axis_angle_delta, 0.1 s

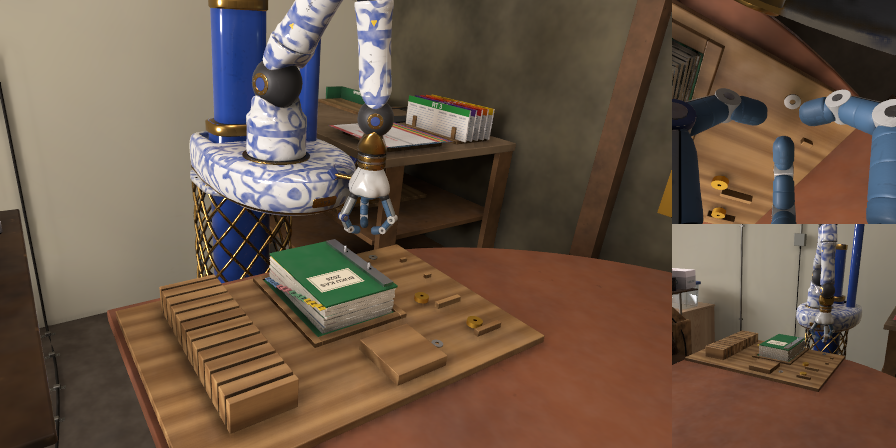R 292 105 79, 0 0 -100, 1 100 0, 29, tips 0 -23 132, 19 11 132, -20 11 132. Base. Camera 1105 -517 524, -77 51 -39, 53 84 6

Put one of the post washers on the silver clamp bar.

position: 0.1 0.0 -0.1; rotation: -0.01 1.00 0.00 0.1; gripper: 2.9; thumb: 0.0 0.0 0.0; index: 0.0 0.0 0.0; middle: 0.1 0.0 0.0
base: -0.7 0.0 0.0
